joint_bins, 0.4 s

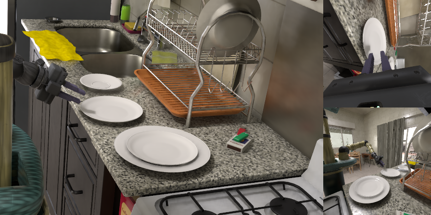R joints -23 73 -62 129 34 -10 -35, 389 -345 66, -4 -89 -45, -2 -45 89, 20. Torso joints 726. Camera -1090 86 719, 83 -40 -40, -38 -92 12

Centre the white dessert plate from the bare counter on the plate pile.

130 143 139 123 135 124 137 46 128
